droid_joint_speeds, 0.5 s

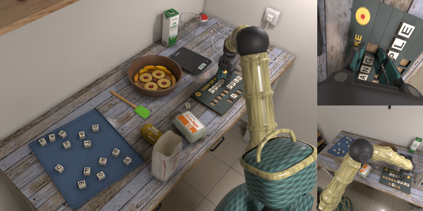R joints 150 23 -54 97 17 -49 31, 478 -807 38, 0 0 -100, -99 16 0, 36. Torso joints 481. Base. Camera 148 506 1217, 33 -59 -74, -85 -52 4

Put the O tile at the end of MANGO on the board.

[0.07, -0.10, -0.02, 0.02, -0.02, -0.10, 0.01, 0.68, 0.000, 0.000, 0.000, 0.000]
